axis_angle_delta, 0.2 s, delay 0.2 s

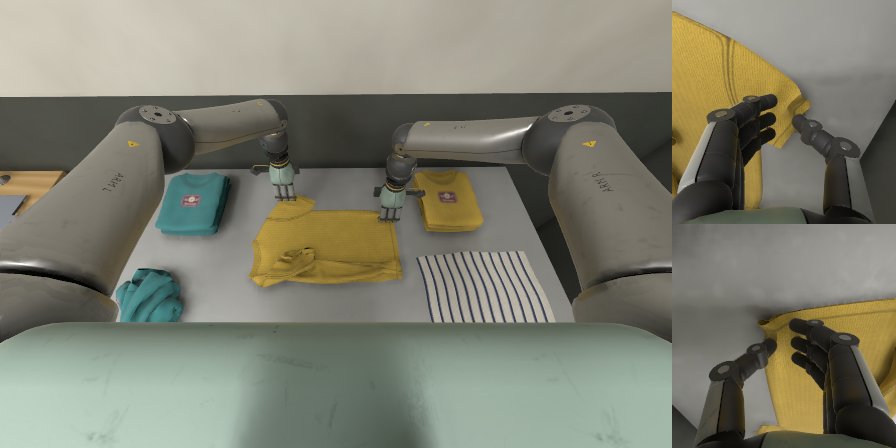R 570 -173 838, -4 0 -100, -100 0 4, 15, tips 0 -17 145, 23 15 147, 0 16 147, -23 15 147. L 645 169 856, -3 0 -100, 100 1 -3, 18, tips 0 18 144, 23 -16 147, 0 -17 147, -23 -16 147. Base. Head 0 60. Camera 124 -1 1549, 49 0 -87, 0 -100 0

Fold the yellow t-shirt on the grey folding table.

right position: 0.2 0.0 -0.1; rotation: -0.54 -0.84 0.10 0.1; gripper: 2.4; thumb: 0.0 -0.5 0.0; index: 0.0 0.6 0.0; middle: 0.0 0.5 0.0; ring: 0.0 0.6 0.0
left position: 0.8 0.0 -1.2; rotation: -0.26 0.77 -0.58 0.1; gripper: 2.6; thumb: 0.0 0.5 0.0; index: 0.0 -0.5 0.0; middle: 0.0 -0.4 0.0; ring: 0.0 -0.5 0.0
base: 0.0 0.0 0.0
head: 0.1 -0.1
